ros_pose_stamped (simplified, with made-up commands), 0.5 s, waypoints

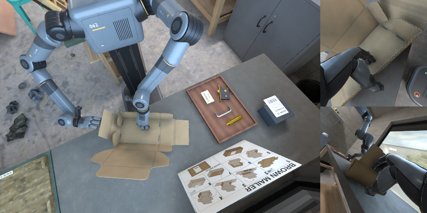R 428 -225 864, 36 70 -62, 30 54 78, 61, tips 17 8 124, 27 85 125, 6 85 125, -16 86 121. L 455 4 834, -33 18 -93, -81 45 37, 74, tips 17 1 123, 27 -88 125, 6 -92 124, -17 -94 121. Base. Camera 770 67 1690, -38 5 -92, 30 95 -7
right_pose: {position: {x: 0.4277, y: -0.2253, z: 0.8643}, orientation: {x: 0.221, y: 0.873, z: 0.424, w: 0.096}}
right_gripper: {position: 0.0607}
right_thumb: {thumb_x: 0.0171, thumb_y: 0.0080, thumb_z: 0.1239}
right_index: {index_x: 0.0271, index_y: 0.0853, index_z: 0.1250}
right_middle: {middle_x: 0.0056, middle_y: 0.0851, middle_z: 0.1246}
right_ring: {ring_x: -0.0161, ring_y: 0.0863, ring_z: 0.1211}
left_pose: {position: {x: 0.4551, y: 0.0036, z: 0.8343}, orientation: {x: 0.498, y: -0.846, z: -0.165, w: 0.096}}
left_gripper: {position: 0.0744}
left_thumb: {thumb_x: 0.0168, thumb_y: 0.0010, thumb_z: 0.1232}
left_index: {index_x: 0.0273, index_y: -0.0877, index_z: 0.1254}
left_middle: {middle_x: 0.0056, middle_y: -0.0921, middle_z: 0.1241}
left_ring: {ring_x: -0.0168, ring_y: -0.0941, ring_z: 0.1211}
base: {forward: 0.0000, left: 0.0000, turn_left: 0.000}

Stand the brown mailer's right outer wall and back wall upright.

right_pose: {position: {x: 0.4742, y: -0.2289, z: 0.8617}, orientation: {x: 0.431, y: 0.785, z: 0.441, w: -0.062}}
right_gripper: {position: 0.0616}
right_thumb: {thumb_x: 0.0172, thumb_y: 0.0079, thumb_z: 0.1239}
right_index: {index_x: 0.0275, index_y: 0.0855, index_z: 0.1250}
right_middle: {middle_x: 0.0056, middle_y: 0.0856, middle_z: 0.1246}
right_ring: {ring_x: -0.0164, ring_y: 0.0863, ring_z: 0.1213}
left_pose: {position: {x: 0.4563, y: 0.0054, z: 0.8220}, orientation: {x: 0.496, y: -0.843, z: -0.179, w: 0.105}}
left_gripper: {position: 0.0958}
left_thumb: {thumb_x: 0.0169, thumb_y: 0.0005, thumb_z: 0.1233}
left_index: {index_x: 0.0304, index_y: -0.1189, index_z: 0.1168}
left_middle: {middle_x: 0.0056, middle_y: -0.1066, middle_z: 0.1242}
left_ring: {ring_x: -0.0169, ring_y: -0.0939, ring_z: 0.1211}
base: {forward: 0.0001, left: 0.0000, turn_left: -0.001}
